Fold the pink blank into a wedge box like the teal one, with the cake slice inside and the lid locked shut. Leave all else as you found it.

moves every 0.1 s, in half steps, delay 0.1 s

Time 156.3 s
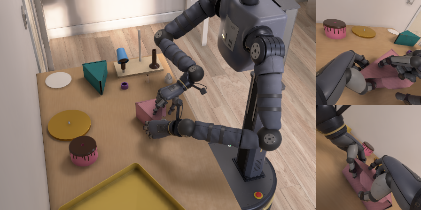C542 R502812584465591480421459454045t515506624i515588626m506543574r490540566l479539560e505779679 L494819573490565575599500514037t514482624i521429625m505432625r488439621l472435609e601787520

R501498502502502496500t500512501i500491500
R501492504504506495500t500513500i500488500
R501490504504506492500
R500490503506504488500t500500499i501497500
R496492501508502487500t501513498i502485498m500500498r500500498l500500498e490488493
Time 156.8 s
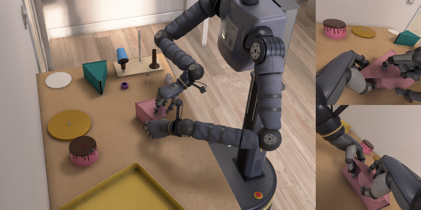C542 R503810585469593483418464456027t515519624i515579626m506543574r490540566l479539560e505779678 L494819573490565575599500514037t514482624i521429625m505432625r488440621l472435609e601787521

R494492502507500490500t502528493i503470492m500500497r500500497
R494494502506500491500t504541485i506458484m500500497r500500497l501500497
R492494503504500492500t499489502i499509502m500500502r500500502l500500501
R492496503498500501500t498477506m500500502r500500502l500500502
R494502505494500509500i498520505m500500502
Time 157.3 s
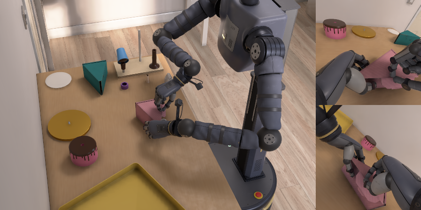C542 R501808585477597488415474455002t517535621i516561623m507543573r490540565l479539558e503776677 L494819573490565575599500514037t515482624i521429625m505432625r488440621l472435609e601787520

R495506504492500513500t499487502i500508501m500500501r500500501
R495506504492500516500t499493500i500503500
R495506504492500513500i500501500
R497504502494500512500i500499500
R498502501496500508500t499500500
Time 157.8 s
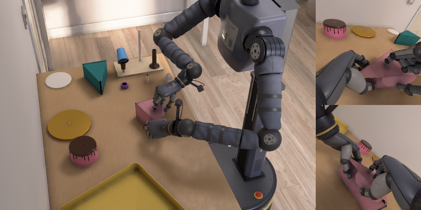C542 R500809586465592481419461457029t515516624i515575625m507543574r490540566l479539559e504778680 L494819573490565575599500514037t515482624i521429625m505432625r488440621l472435609e601787520

Rt500501500
Rt500502500
Rt500503500 Lt502481496m499506498
Rt500503500
Rt500506499i500494499
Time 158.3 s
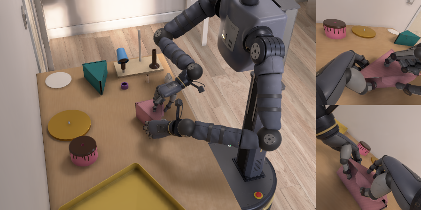C542 R500809586463591480420458457027t515517625i515574625m507543574r490540566l479539559e504778680 L494819573490565575599500514036t515482624i521429625m504433625r488440621l472435609e601787520

Rt500507499i500492499m500500498r500501498l500500499
R497502500t501507499m500500497l500501498
Rt500506499i501493499r500500497
R498502501t500505499i501494499m500500498r500500497l501501498
Rt500505499m500500497r500500497l501500498
